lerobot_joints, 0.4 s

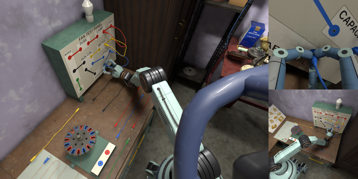R joints 39 61 77 143 68 -74, 673 -404 130, 99 -8 7, -9 -98 16, 6, tips 0 -10 131, 10 4 132, -10 5 132. Torso joints 265. Base. Camera 140 236 852, 26 -58 -77, -88 -46 5
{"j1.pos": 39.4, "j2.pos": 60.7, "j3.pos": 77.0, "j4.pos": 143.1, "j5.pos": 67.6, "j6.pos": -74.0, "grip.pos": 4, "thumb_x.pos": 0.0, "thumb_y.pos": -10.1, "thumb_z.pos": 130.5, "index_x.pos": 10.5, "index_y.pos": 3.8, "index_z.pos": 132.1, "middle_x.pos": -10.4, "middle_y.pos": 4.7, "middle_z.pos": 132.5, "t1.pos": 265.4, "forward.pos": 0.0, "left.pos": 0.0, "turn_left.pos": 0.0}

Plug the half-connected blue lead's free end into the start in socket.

{"j1.pos": 39.2, "j2.pos": 60.8, "j3.pos": 76.3, "j4.pos": 143.2, "j5.pos": 67.1, "j6.pos": -73.9, "grip.pos": 8, "thumb_x.pos": 0.0, "thumb_y.pos": -13.2, "thumb_z.pos": 130.6, "index_x.pos": 12.5, "index_y.pos": 4.7, "index_z.pos": 132.1, "middle_x.pos": -12.4, "middle_y.pos": 5.7, "middle_z.pos": 132.5, "t1.pos": 265.4, "forward.pos": -0.1, "left.pos": 0.0, "turn_left.pos": 0.0}
